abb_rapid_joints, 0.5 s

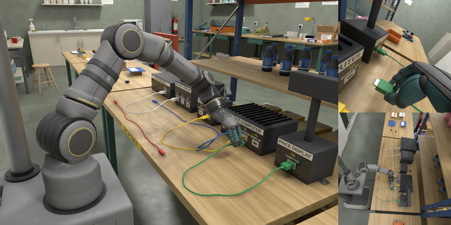R joints -26 35 -15 90 141 -64 -43, 547 -4 62, 28 -9 -96, -13 -99 5, 14, tips 12 26 104, 17 55 105, 4 50 104. Torso joints 512. Base. Camera 27 -592 444, 41 84 -35, 90 -44 0
MoveAbsJ [-26.3,35.4,-14.8,89.7,141.0,-63.5,-42.6], vmax, fine, tool0;
g_MoveTo 13.8;
Set_thumb [12.3,26.1,104.0];
Set_index [17.4,55.0,105.3];
Set_middle [3.6,50.0,103.8];
Set_torso [511.8];
Set_base [0.0,0.0,0.0];

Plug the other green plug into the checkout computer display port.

MoveAbsJ [-26.4,40.7,-16.0,84.9,142.6,-62.1,-43.8], vmax, fine, tool0;
g_MoveTo 0.0;
Set_thumb [14.4,41.1,98.8];
Set_index [16.9,41.7,101.2];
Set_middle [3.7,47.8,102.7];
Set_base [0.0,0.2,0.0];
